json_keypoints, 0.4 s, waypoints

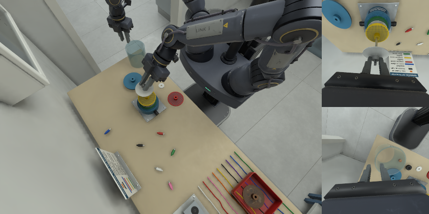R 379 -403 152, 0 0 -100, -48 88 0, 26. L 481 -76 204, 64 -6 -77, 10 100 0, 21. Base. Camera 619 238 746, -22 -33 -92, -79 62 -3
{"right": {"points": [379.2, -402.8, 272.1, 390.3, -423.0, 152.1, 368.1, -382.5, 152.1]}, "left": {"points": [404.5, -68.1, 295.6, 483.3, -55.4, 203.7, 479.3, -95.9, 203.7]}, "base": [0.0, 0.0, 0.000]}

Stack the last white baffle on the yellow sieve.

{"right": {"points": [379.5, -403.1, 271.9, 390.4, -423.3, 151.9, 368.3, -382.8, 151.9]}, "left": {"points": [404.1, -68.1, 235.8, 481.9, -65.8, 143.8, 479.9, -85.7, 143.8]}}
